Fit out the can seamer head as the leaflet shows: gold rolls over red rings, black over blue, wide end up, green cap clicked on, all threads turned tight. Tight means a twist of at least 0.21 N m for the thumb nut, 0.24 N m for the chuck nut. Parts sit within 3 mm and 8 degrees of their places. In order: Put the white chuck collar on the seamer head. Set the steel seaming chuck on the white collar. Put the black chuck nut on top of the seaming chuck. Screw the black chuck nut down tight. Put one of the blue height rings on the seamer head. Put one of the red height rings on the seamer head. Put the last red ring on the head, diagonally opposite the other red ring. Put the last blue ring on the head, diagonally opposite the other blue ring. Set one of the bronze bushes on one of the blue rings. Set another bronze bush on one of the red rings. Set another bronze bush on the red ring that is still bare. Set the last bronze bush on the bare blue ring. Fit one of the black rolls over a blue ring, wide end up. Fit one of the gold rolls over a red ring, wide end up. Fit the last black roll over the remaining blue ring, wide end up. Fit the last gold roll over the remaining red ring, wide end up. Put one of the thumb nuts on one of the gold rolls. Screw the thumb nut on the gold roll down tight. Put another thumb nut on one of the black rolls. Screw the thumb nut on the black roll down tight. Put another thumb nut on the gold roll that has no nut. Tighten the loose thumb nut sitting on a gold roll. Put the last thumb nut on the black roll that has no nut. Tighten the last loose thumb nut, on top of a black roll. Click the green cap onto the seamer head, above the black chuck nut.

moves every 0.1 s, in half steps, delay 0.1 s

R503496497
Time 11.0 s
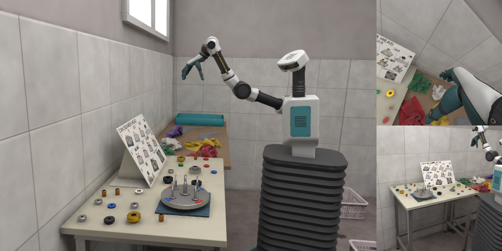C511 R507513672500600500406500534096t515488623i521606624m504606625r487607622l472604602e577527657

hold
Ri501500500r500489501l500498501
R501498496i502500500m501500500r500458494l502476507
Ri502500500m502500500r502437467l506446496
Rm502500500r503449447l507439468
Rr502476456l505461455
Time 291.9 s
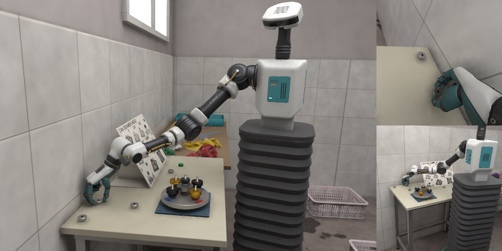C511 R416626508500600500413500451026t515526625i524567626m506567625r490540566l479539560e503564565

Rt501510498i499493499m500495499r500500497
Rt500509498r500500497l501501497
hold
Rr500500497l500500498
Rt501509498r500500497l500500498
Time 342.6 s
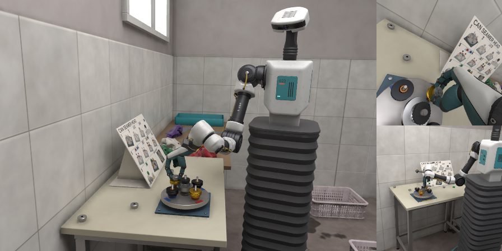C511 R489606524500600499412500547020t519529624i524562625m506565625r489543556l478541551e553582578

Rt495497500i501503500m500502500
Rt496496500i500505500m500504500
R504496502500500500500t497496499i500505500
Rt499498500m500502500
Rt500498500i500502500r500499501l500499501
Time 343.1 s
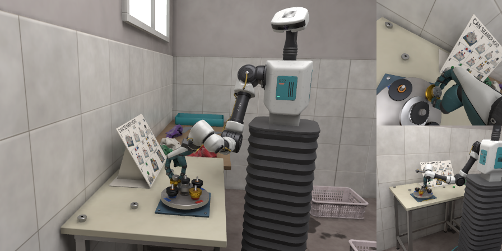C511 R490606525500600500412500548030t515523624i525568625m505569625r489543556l478541551e553582578

Rt500500501i499501500r500498504l501498503
R502498499500474500500t500501500m501500500r500499504l501498505
R501498502500430500500m501501500r500499507
R503498503500396500500t500501500
R503496503498382501500r500499505l500500502
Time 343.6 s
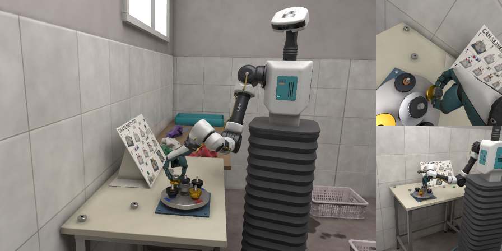C511 R490607525501600500402500519031t515523624i524569625m506570625r490541562l479539556e553584583

R504494502498404501500t500505500i500496500m500496500l500500504
R504494502498450501500
Rt500505500i500496500m500495500
Rt500499500i500501500m500495500
R503498497t500507498i499497499m500498499l501500500
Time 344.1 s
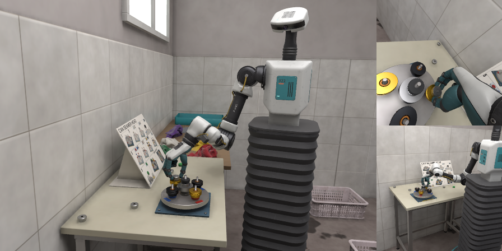C511 R490606525500600500406500466025t515526625i524567625m506565625r490540566l478539560e548585600

Rt502522493i498490497m500491496r500501498l501500498
Rt504535486i498483495m499485493r500500497
Rt504530488i498485495m499486494l501500497
R502496499500516500500t503529489i498486496r500500497
R502496499500546500500t503528490r500500497l501500497
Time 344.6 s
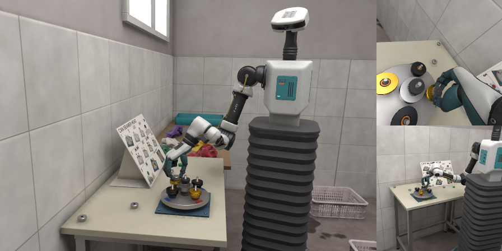C511 R490606525500600500406500467021t515529624i524566625m505564625r490540563l479539557e548585601

R500498497500570500500t504529489r500500497
R500498500500580500500t506531487i498485495m500485493r500500497l500500498
R501496502502580499500t510532486r500501497l500500498
R501496504503580500500t514531488i497487496l500500498
R500496500501564502500t515528489m500487495r500501498l500501498
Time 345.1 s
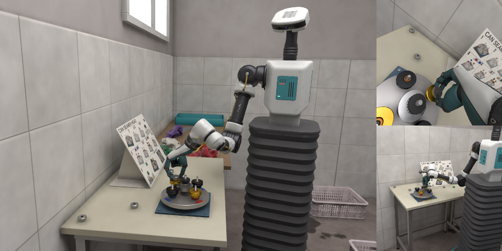C511 R490607525500600500406500534017t506531623i525564625m506563624r490540559l479539553e554583582

R500496497501534502500t516527490i496488496m500489496r500501498
Rt517524491m500492497l500501499
Rt518522493i497488496m500495498r500501499l500501499
Rt518521493i498489496m500496498r500501499l500501499
Rt518520493l500501499
Rt518519494m500497499r499501499
Rt513515496i498491497m500498499
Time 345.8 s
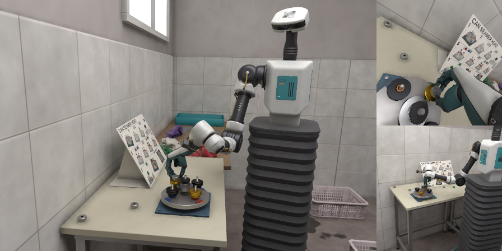C511 R490607526500600501412499548017t508531623i524565625m506561623r490542556l478542551e554582578

Rt504505499i499497499m500499499r500500501
Rt500499500i500501500m500501500r501499500
Rt500497500i500503500m500503500
Rt501495500i500505500m500505500
Rt506492501i500507500m500509501r500499504l500500503
Rt509492501i500503500m501510501l500499503
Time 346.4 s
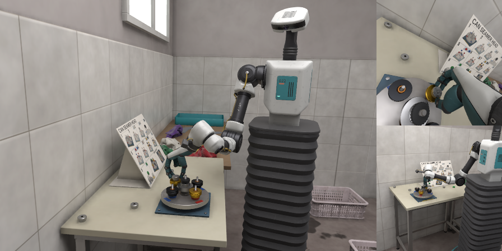C511 R490606525499600500412499548029t508525623i523571625m506567624r491541557l478541551e553582577

R503496500t507496501m501506501r499499507l501498506
R504494502m500502501l500499503
R504486502t501501501m500499501r500500504l500500502
R503476500t500498500i500503500m500502500r500500502l500500502
R497462497499496498500m500502500r500500502
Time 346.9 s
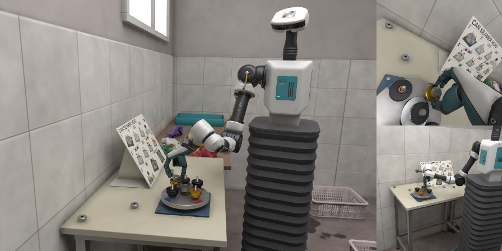C511 R490605525500600500412500547036t515521624i523571625m506572625r490540564l478540556e553582577

R491458495500490500500r500500502
R473470483500472500500l501500501
R456490471500454500500t501500500
R440506464500440500500l500500501
R430512459498432501500l500499501
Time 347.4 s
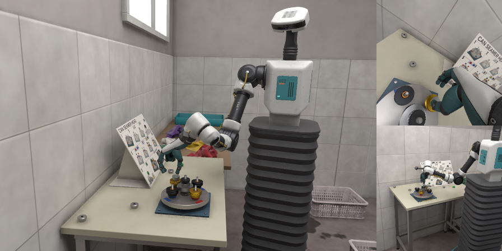C511 R481600519500600501402500520041t515519624i523574625m506574625r490540566l479540559e546580578

R426514457498428501500
R428514456498428501500
R429516457497428500500
R429516457497428500500
R432518458498432501500
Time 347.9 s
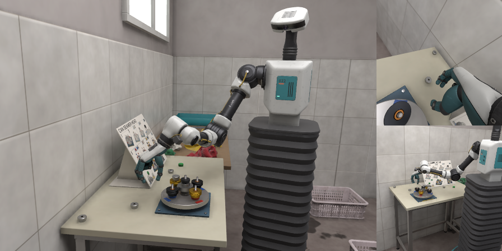C511 R464604509501600501407501464041t515519624i523574625m506574625r490540566l479539559e535575581

R438524463497438503500
R454526473497454503500
R475526485497472500500
R492520494497488500500
R500514500498496501500
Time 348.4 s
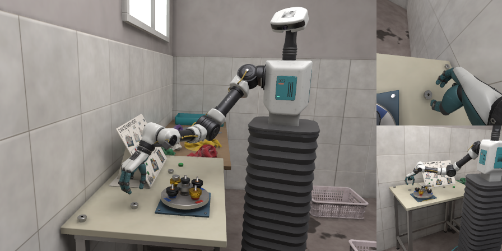C511 R451612502501600500429501430041t515519624i523574625m506574625r490540566l479539559e525566576

hold
hold
hold
hold
hold
R503496500
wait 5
R504494502
hold
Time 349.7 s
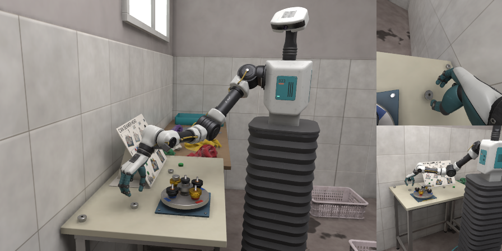C511 R451613502500600500429500430041t515519624i523574625m506574625r490540566l479539559e525566576

hold
R501496502
hold
hold
R504504502
R504514502
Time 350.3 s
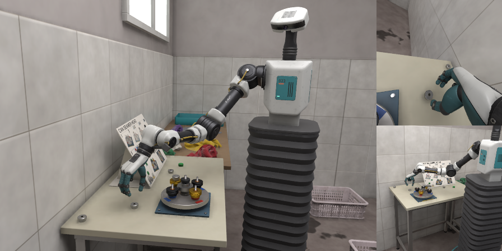C511 R451613502500600500429500430041t515519624i523574625m506574625r490540566l479539559e525566576

R506528501
R503536500
R503538500
R503536500
R503528500
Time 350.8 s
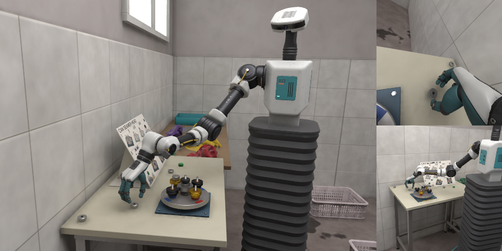C511 R452621502500600500429500430041t515519624i523574625m506574625r490540566l479539559e527566574

R504520502t500506500i500495500m500494500
R503510503t500512500i500489500m500488500
R503506503i500489500m500488500
Rt500501500i500501500m500499500
Rt500503499i500502500m500501499r500500499l500500499
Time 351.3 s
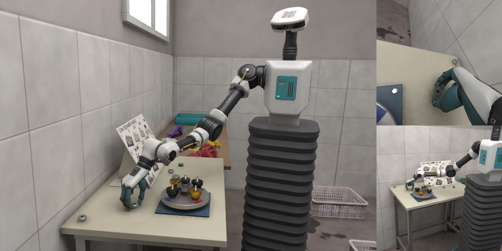C511 R452626502500600500429500430025t515526625i524566625m506566626r490540566l479539559e527566573

Rt501508497i499500499m500499498r500500497l501500497
Rt501507498
R503496500t500503499i500497499m500496499r500500497l501501497
Rt500504500i500496500r500500497l501500497
Rm500496499r500500497l500500498
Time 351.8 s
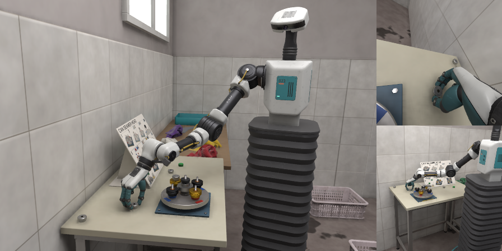C511 R452627502500600500429500430025t516528623i523568625m506567625r490540563l479539556e527566573

Rt500506499r500500497l500500498
Rt500507498m500496499r500500497l500501498
R504490502
R504480502
R504454502500494500500t500507499i500496499m500495499r500501498l500501499
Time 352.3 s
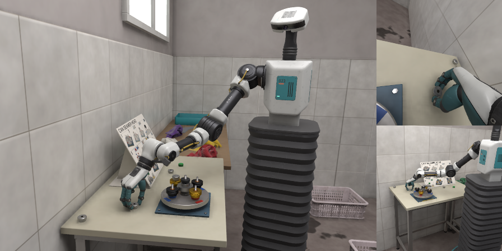C511 R452626502500600500429500430024t516528624i524567625m507566625r490540559l479540553e527567574

R510426502500488500500
R523412502500472500500l500501499
R538420502500452500500t500509498r499501499l500501499
R548436502500436500500t500510497i499496499m499495498
R552454504500428500500t500511497i499495499m499494498r499501499
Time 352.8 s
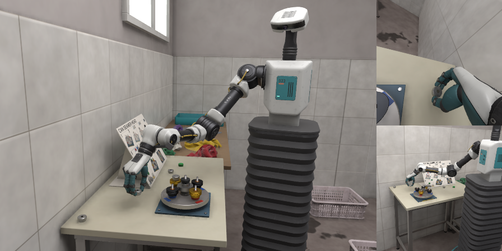C511 R456611502500600500443500418024t515527624i524567625m507566625r490541557l479541551e524567580

R554466502500426500500t500511497r500502499
R554472502499426498500
R555474501499426498500
R554476502499426498500
R555476501499426498500
